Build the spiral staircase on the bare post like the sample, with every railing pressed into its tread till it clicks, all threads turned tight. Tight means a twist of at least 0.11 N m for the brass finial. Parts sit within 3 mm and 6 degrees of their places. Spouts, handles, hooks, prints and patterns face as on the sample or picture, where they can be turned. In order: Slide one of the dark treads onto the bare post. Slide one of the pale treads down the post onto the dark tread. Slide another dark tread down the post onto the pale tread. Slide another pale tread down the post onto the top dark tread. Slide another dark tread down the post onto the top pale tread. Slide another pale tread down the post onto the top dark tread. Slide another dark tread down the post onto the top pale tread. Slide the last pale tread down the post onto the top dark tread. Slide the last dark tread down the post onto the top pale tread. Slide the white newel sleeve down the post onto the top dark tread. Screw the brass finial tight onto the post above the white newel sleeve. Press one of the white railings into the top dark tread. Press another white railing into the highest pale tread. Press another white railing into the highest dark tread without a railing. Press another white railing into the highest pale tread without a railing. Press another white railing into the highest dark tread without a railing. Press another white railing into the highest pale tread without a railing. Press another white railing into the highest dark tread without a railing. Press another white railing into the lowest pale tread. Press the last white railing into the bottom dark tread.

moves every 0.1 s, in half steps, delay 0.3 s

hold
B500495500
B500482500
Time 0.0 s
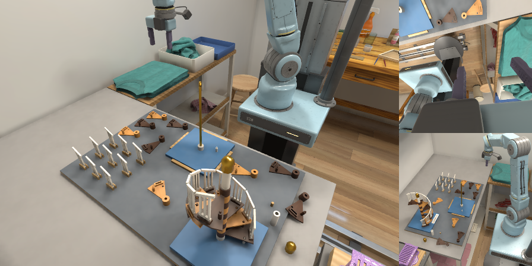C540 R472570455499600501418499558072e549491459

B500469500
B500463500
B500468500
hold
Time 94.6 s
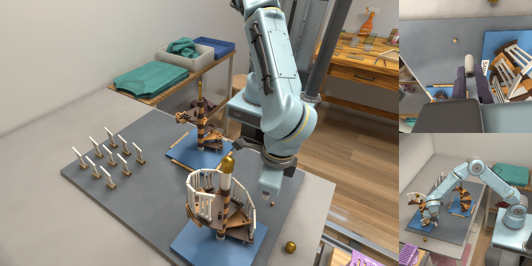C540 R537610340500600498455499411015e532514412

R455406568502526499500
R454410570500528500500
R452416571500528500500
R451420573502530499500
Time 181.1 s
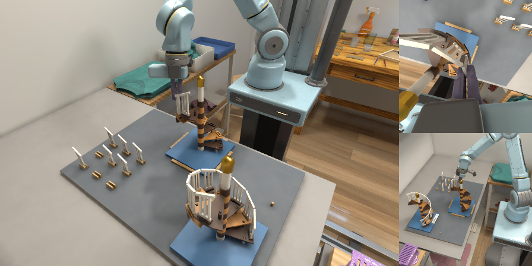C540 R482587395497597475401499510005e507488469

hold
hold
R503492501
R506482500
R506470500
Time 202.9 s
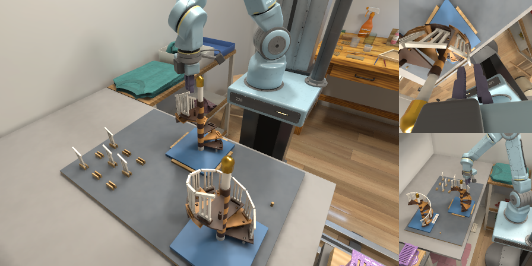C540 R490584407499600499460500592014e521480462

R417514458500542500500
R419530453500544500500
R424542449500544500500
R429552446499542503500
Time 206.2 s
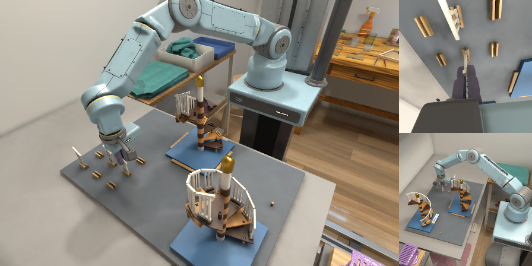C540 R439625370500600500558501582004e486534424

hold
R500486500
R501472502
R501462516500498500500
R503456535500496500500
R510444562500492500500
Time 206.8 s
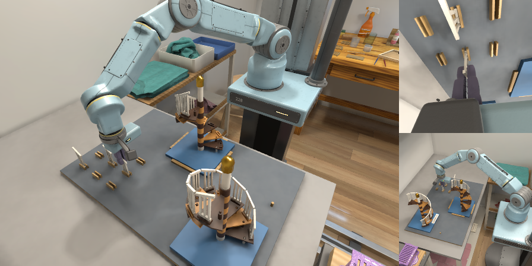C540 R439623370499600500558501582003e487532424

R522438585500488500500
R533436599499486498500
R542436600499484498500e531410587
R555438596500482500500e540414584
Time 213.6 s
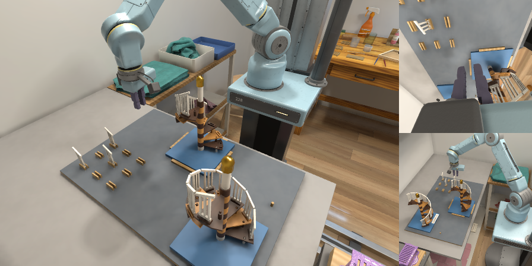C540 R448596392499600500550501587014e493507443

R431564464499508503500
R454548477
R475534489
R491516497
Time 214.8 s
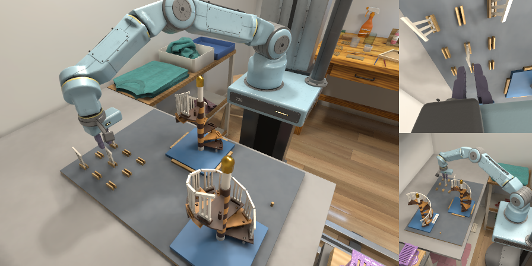C540 R425619379499600500558500581014e482537429

R503518503
R503510503
R501504502
hold
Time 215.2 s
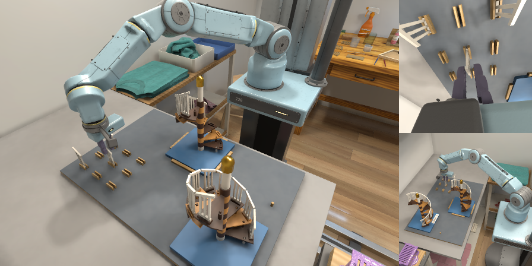C540 R425625380499600499558501582014e481539429

R500500500500500500486
hold
hold
hold
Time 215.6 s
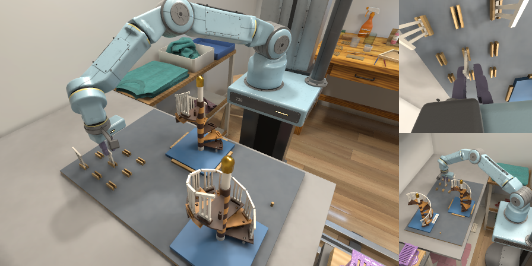C540 R425625380499600499558501582014e481539429

hold
hold
hold
hold
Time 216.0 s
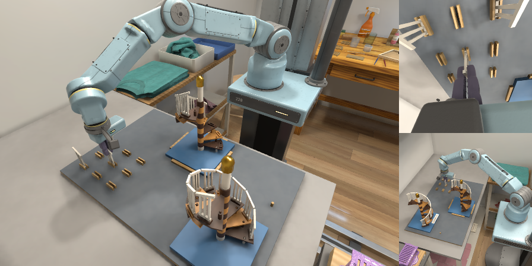C540 R425625380499600499558501582004e481539429

R500488500e498496507
R501476502
R509470514
R518468528
R534458552
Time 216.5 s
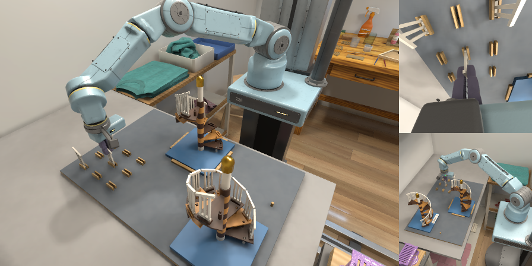C540 R425623380499600499558501582003e481538430

R551452571
R566446585
R575444587501500497500e543398572
R585444585e553402571
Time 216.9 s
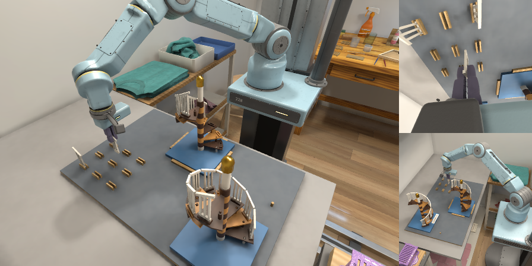C540 R432614391498600499558502582003e484522439

R590448582e563408563
R599450575e571412554
R602454567e576420546
R610458558e585426539
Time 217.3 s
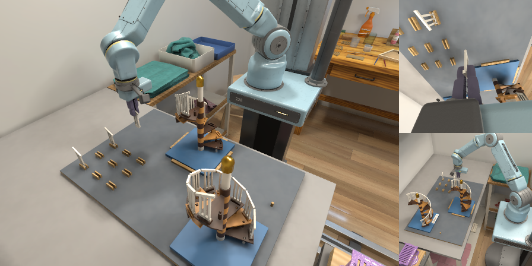C540 R450602409499600499557502582003e496500454

R617462548e590432529
R624468530e592440518
R628478517e589450506
R625494494e575464490
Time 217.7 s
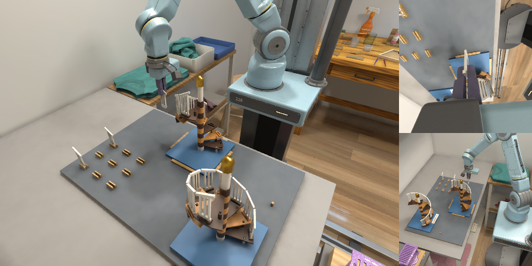C540 R473593421499600499557501582003e514484463

R617506472e555478475
R598522453e525494460
R573534442e497510446
R539544441e473522439
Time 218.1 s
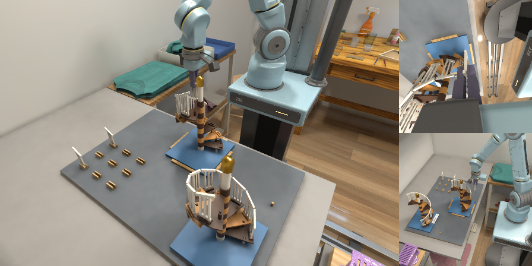C540 R500591421499600499557501582003e530475461

R513548449500500500500e461530441
R494540470
R487528487
R488514496
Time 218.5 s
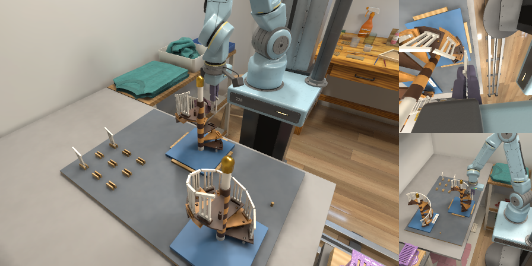C540 R510600409500600499557501582003e526479449

hold
hold
hold
R501506502
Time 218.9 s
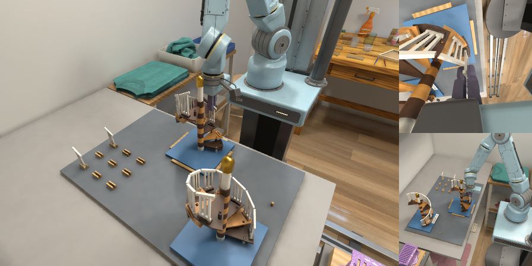C540 R509604407500600499557501582003e523482446

R501510502499500498500
R501510502
R500506500
R500506500
R500506500
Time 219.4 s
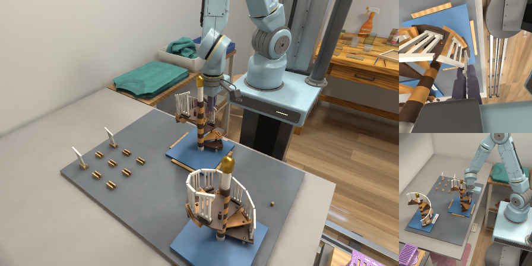C540 R509605408500600499557501582003e522483445

hold
hold
hold
R500506500
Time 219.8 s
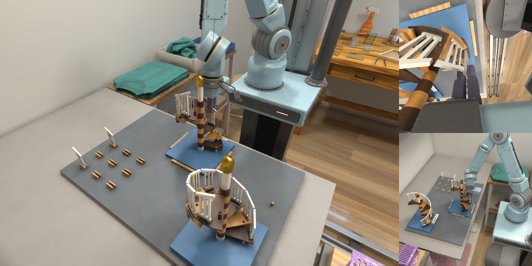C540 R509607408501600499557501582003e521483444

R500512500
R500514500
R500518500
hold
hold
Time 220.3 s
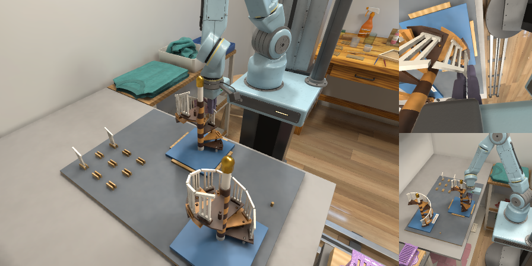C540 R509607408500600499557501582003e521483443

R500510500
R500504500
R500498500
R500494500
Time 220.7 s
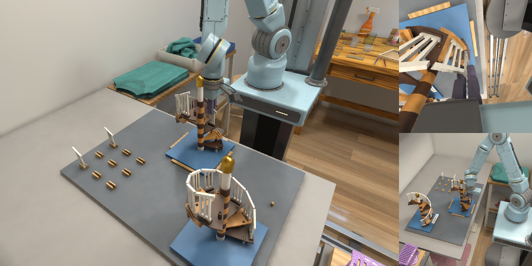C540 R509608408500600499557501582004e521484443

hold
R500494500
hold
hold
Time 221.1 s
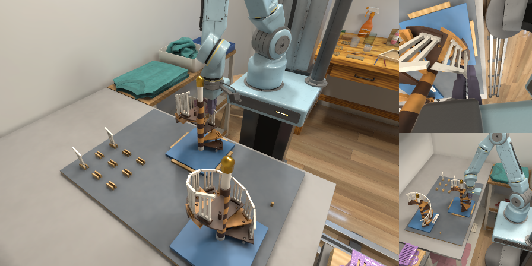C540 R509607408500600499557501582003e521483444

R501496502
R501496502500500500510
R501496502500500500508
hold
hold
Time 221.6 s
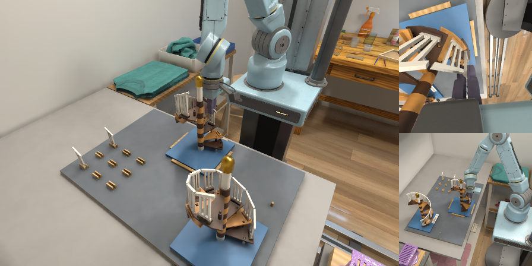C540 R509607407501600499557501582004e521483444

hold
hold
R499492496
R496480495
R497464497
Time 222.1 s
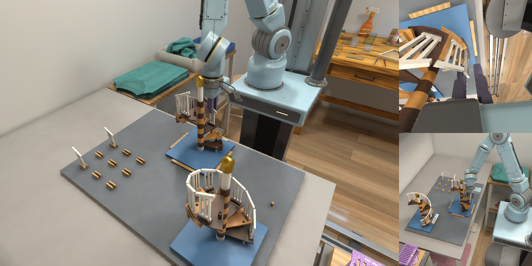C540 R509607408501600499557501582014e521483444

R497452503
R487442519
R476440535e533474561
R458446550e525478561
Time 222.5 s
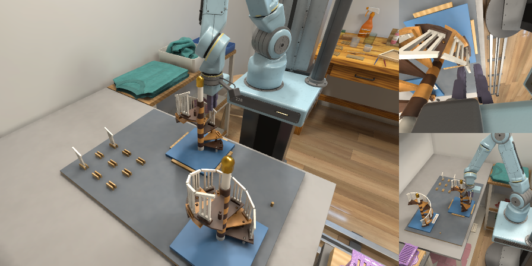C540 R508601407500600499557501582014e525480449

R439458558e513488553
R419476548e487500538
R406492533e460516524
R392508511e434530509
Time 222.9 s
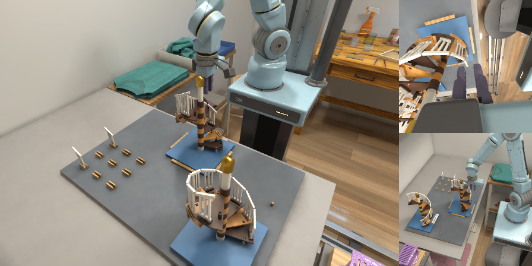C540 R501589416500600499557501582014e530475462

R384520494e417544498
R385530477501500502500e413552485
R387536466e412560477
R393540458e416568469
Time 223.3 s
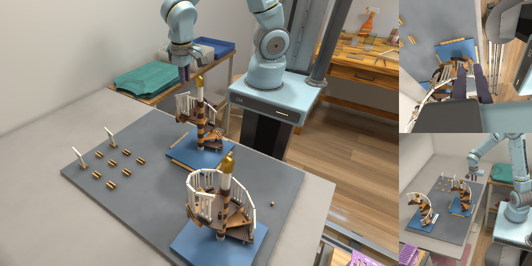C540 R479588421500600499557501582014e518481464

R394544453e420574463
R394548449e423582460
R397550450
R400552453
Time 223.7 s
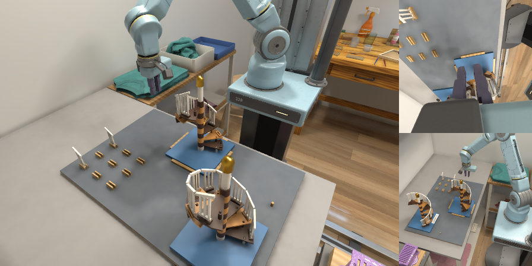C540 R456595414500600499557500582014e499496458

R401556457
R411556468
R429552482
R453540492
